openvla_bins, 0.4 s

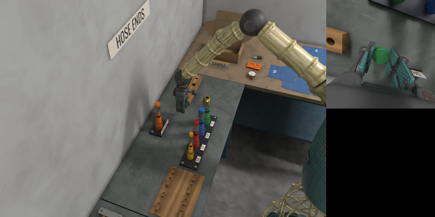R 111 -6 1815, 4 70 72, -38 67 -63, 35. Base. Camera 1388, -4 -69 -72

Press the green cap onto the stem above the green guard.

151 88 71 128 128 128 3 128 128 128
